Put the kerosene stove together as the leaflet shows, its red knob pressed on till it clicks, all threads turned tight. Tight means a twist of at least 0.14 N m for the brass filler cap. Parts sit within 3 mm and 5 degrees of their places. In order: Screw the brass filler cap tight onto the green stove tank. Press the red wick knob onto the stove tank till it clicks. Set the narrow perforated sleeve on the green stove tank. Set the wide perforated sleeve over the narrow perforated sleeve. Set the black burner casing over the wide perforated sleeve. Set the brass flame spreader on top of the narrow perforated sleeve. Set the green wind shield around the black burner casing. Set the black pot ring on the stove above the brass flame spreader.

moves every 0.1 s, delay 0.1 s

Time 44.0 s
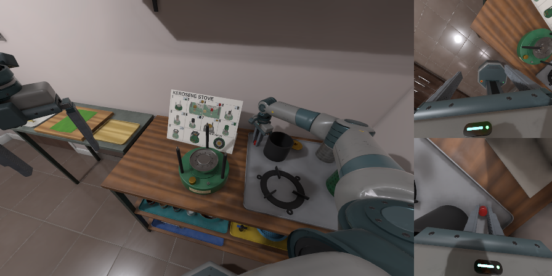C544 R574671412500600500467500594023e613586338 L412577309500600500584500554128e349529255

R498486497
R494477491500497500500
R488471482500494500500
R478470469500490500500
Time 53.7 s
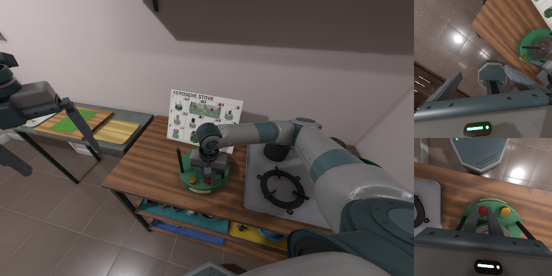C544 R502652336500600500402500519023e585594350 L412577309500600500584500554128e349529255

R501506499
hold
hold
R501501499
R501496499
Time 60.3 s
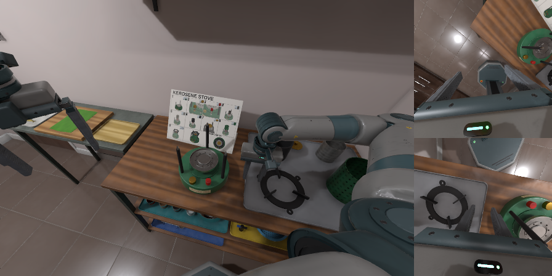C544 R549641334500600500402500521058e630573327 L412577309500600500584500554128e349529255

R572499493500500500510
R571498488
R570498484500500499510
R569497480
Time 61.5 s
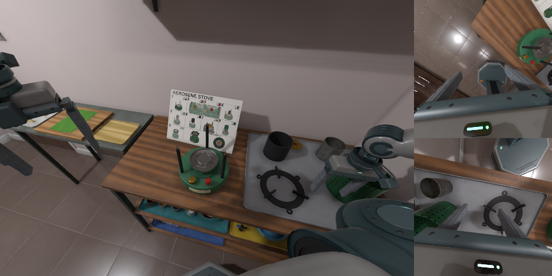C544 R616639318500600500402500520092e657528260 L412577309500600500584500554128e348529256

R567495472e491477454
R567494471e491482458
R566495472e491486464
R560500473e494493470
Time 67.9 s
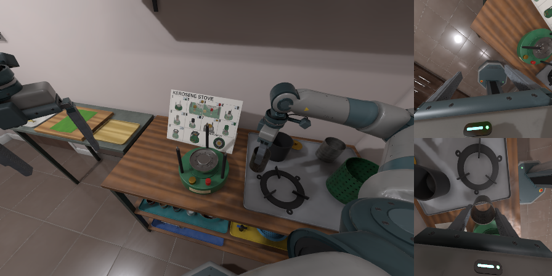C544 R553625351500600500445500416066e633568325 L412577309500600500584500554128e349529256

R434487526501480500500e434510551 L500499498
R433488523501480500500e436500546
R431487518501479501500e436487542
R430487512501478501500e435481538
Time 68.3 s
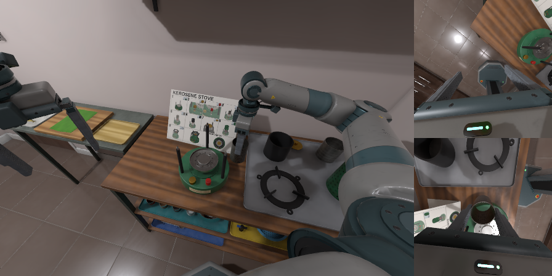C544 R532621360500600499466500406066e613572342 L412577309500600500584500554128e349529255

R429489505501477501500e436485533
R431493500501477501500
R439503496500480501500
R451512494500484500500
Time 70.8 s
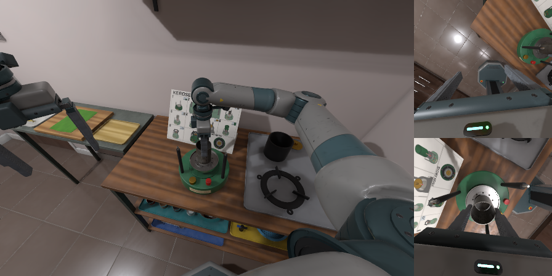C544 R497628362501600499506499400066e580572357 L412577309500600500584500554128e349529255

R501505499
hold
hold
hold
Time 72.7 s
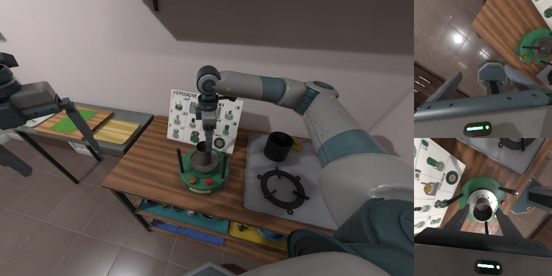C544 R503618363501600499506499400080e585564357 L412577309500600500584500554128e349529255

R570504509
R573507510
R573507510
R573506510500500499506
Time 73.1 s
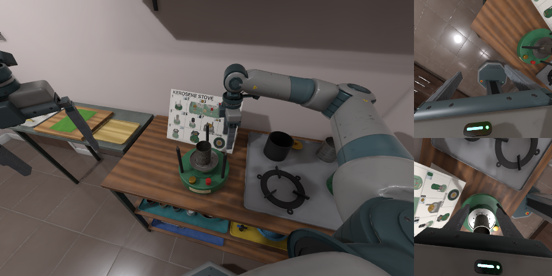C544 R525619367500600499506499400080e604563349 L412577309500600500584500554128e349529255

R573505510e554494462
R573505510500500500508
R573505510
R573506509500500500507
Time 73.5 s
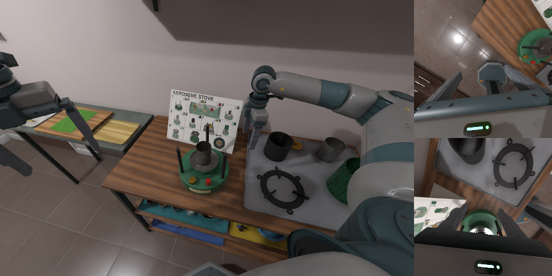C544 R548622370500600499506499400094e623562336 L412577309500600500584500554128e349529255

R573506510
R573507510501500499507
R573507510
R573506510501501500507
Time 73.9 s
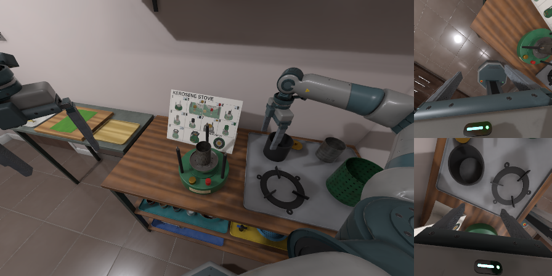C544 R572624374500600499506499400108e637560322 L412577309500600500584500554128e349529255

R573506510
R573505510501500500508
R573506509
R573506509501500499500
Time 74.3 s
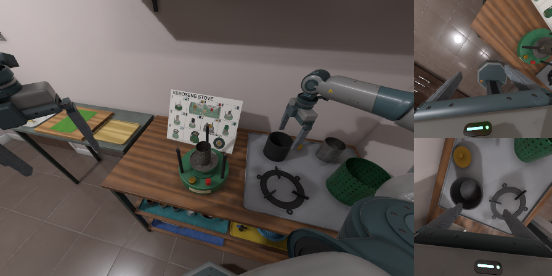C544 R596627378499600499506499400123e645557310 L412577309500600500584500554128e348529256

R572506510
R572507510
R572507510
R573507509
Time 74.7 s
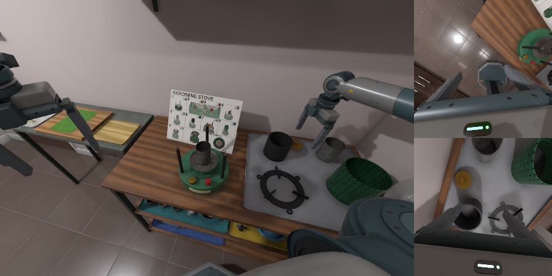C544 R619629382499600500506500400123e649555303 L412577309500600500584500554128e348529256

R573506509
R573506510
R573505510
R571506510
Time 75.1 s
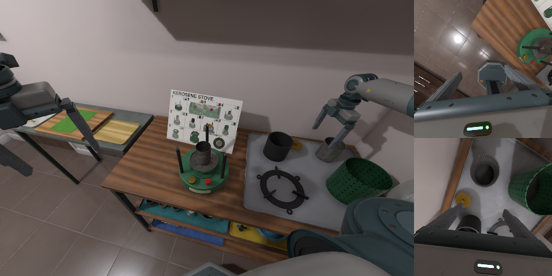C544 R643632385499600499506499400123e650555300 L412577309500600500584500554128e348529256

R565510509
R556516507
R538518505
R522517502
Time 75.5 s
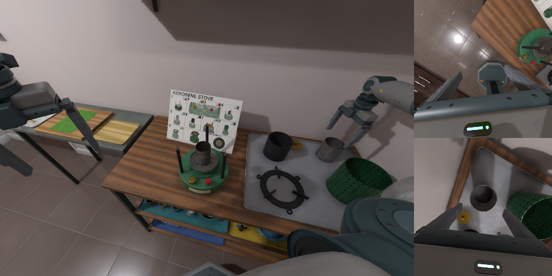C544 R664636388499600499506500400123e648557304 L412577309500600500584500554128e348529255

R509512500
hold
hold
R499499499
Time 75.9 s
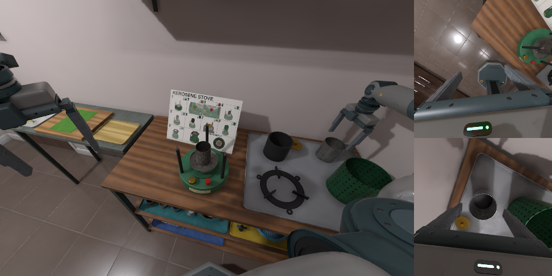C544 R668640389500600500506500400123e647559307 L412577309500600500584500554128e348529255

hold
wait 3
R498498499
R497498499
hold
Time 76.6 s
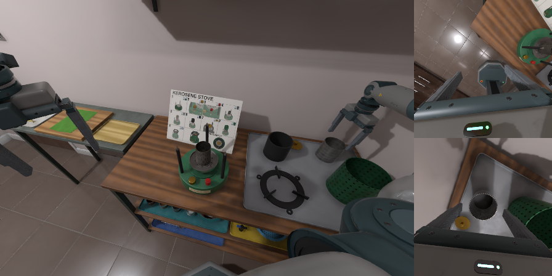C544 R668640389500600500506500400123e647559307 L412577309500600500584500554128e348529255

hold
hold
R499504498
R499511498500500500490
R499522498
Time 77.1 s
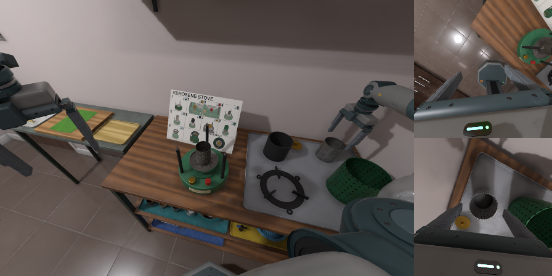C544 R667640389500600500506500400123e647559307 L412577309500600500584500554128e348529255

R499530499
R499529499
R499522499
R499513498
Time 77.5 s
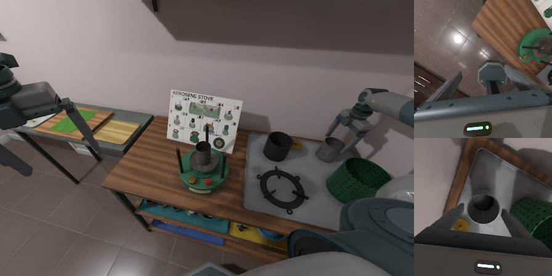C544 R667649389500600499506499400113e646561309 L412577309500600500584500554128e348529255

R499506498
hold
hold
hold
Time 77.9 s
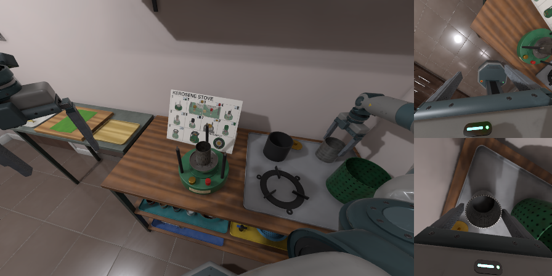C544 R667653389500600500506500400113e645562309 L412577309500600500584500554128e348529255

R499499499500500500460
R499499499500500500460
R499499498500500500460
R499499498500500500490
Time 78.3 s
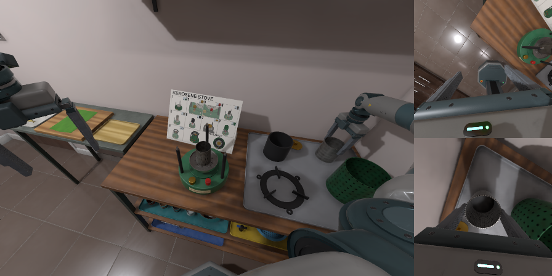C544 R667653389500600500506500400097e645563309 L412577309500600500584500554128e348529255

R499499498500500500490
R500499499500500500490
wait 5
R499492498
R497485498
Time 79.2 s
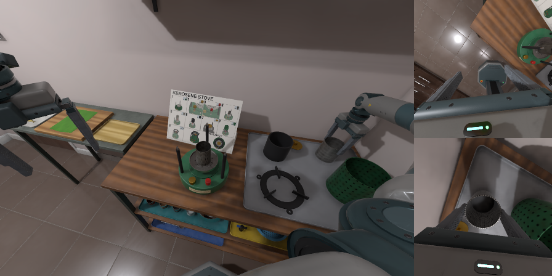C544 R667653389500600500506500400097e645563309 L412577309500600500584500554128e348529256

R488472496
R477462493
R462456490
R450456487
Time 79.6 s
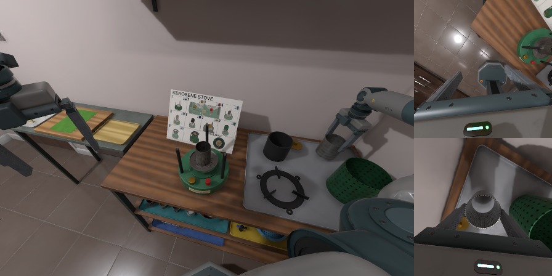C544 R663644388500600500506500400097e647560306 L412577309500600500584500554128e348529255

R442458486
R438460485
R436462485
R435463485
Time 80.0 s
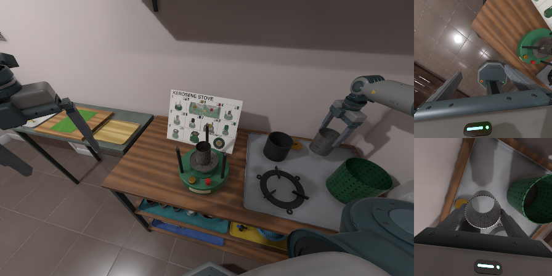C544 R645631384501600500506500400097e651554299 L412577309500600500584500554128e348529255

R434464485
R433466486
R432469487
R430473487
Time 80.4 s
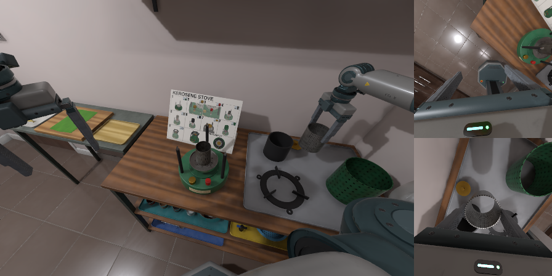C544 R624620380500600500506500400097e651553298 L412577309500600500584500554128e348529256

R428477488
R427481488
R426483489
R427485489e479510537
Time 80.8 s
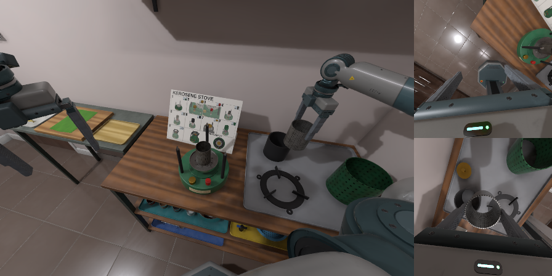C544 R601613376500600500505500400097e649555304 L412577309500600500584500554128e348529256

R427485489e475508540
R427484488
R427483488
R427483488
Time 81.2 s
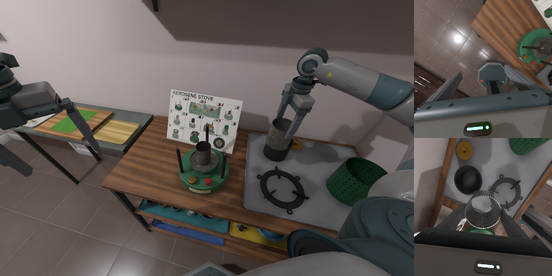C544 R577608373500600500505500400097e641558316 L412577309500600500584500554128e349529256

R427483488
R427484488
R427485488e450495546
R427486488e450486543
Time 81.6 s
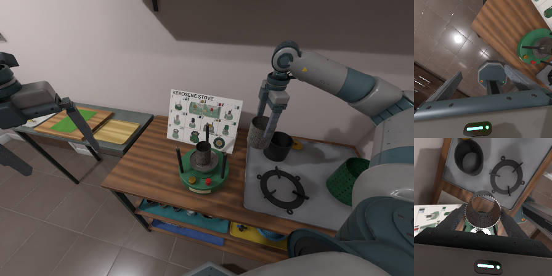C544 R554603370500600500505500400097e629560331 L412577309500600500584500554128e349529255

R427485489e448478541
R427485489e445473537 Le500500501
R427484489e442475535
R427484489e438473532
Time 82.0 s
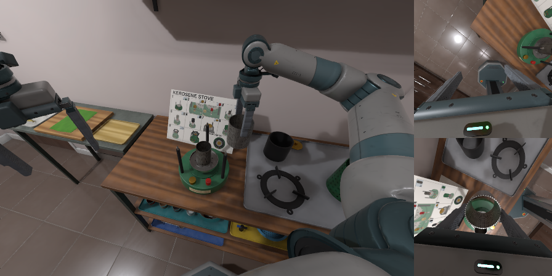C544 R530599367500600500506500400097e612554344 L412577309500600500584500554128e349529255

R428484488e437472528
R430486489e437476524
R437494490
R448504491
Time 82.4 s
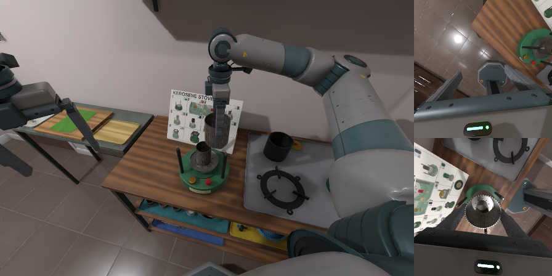C544 R507595363500600500506500400097e592545354 L412577309500600500584500554128e349529255

R466512494
R482516496
R494515498
R499511499
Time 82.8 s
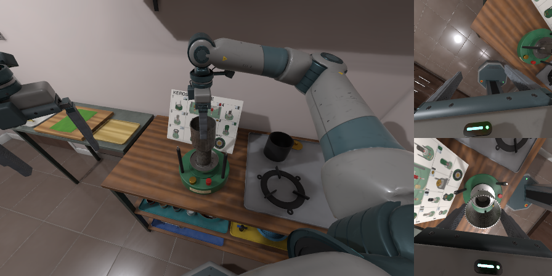C544 R496599362500600500506500400097e580545358 L412577309500600500584500554128e349529255

hold
R501502499
hold
hold
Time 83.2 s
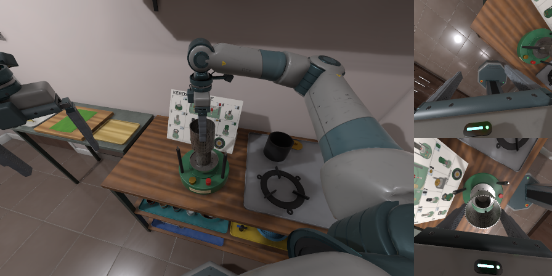C544 R496601362500600500506500400097e580547358 L412577309500600500584500554128e349529255

hold
hold
hold
R501499499
R502499499
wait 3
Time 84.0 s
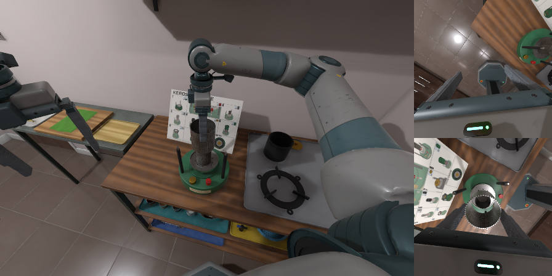C544 R496601362500600500506500400097e580547358 L412577309500600500584500554128e349529255

R502504499
R503510499
R503524499
R502537499
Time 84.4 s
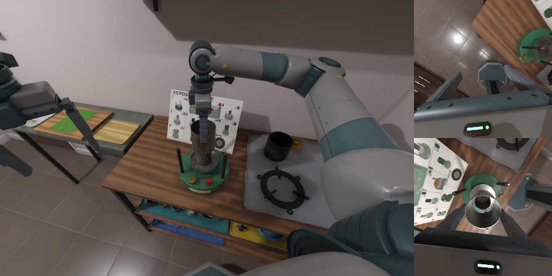C544 R497603362500600500506500400097e581548358 L412577309500600500584500554128e349529255

R501548499
R501553499
R501547499
R501536499e501519499
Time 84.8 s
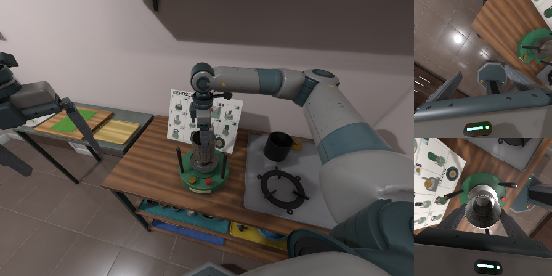C544 R497619362500600500506500400097e581556358 L412577309500600500584500554128e349529255

R500524498e498510500
R500515498e498507500
R500508499e499505500
hold
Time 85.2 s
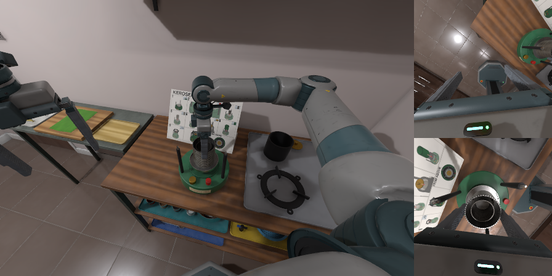C544 R497626362500600500506500400097e582560358 L412577309500600500584500554128e349529255

hold
hold
hold
R501500500
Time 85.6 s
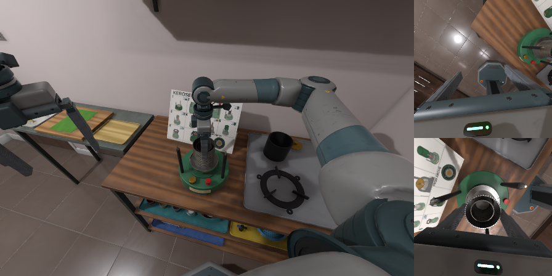C544 R497626363500600501506501400097e582561358 L412577309500600500584500554128e349529256

R501495499
R501483499
R500470499
R500455499
